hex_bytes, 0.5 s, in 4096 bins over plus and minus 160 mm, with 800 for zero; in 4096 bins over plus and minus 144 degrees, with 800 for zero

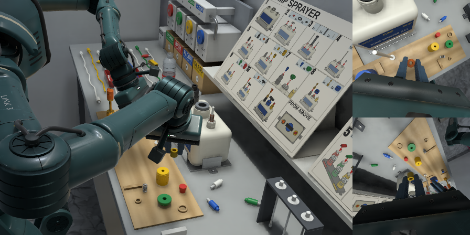R 31 501 722, 7 87 49, -99 0 13, 16. L -38 575 938, 48 87 -15, -33 2 -94, 20. Base. Camera 689, 4 50 86, 100 -7 0

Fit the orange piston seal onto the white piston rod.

800800800800800800E548AC4C854F7CB7FC857D9D800800800
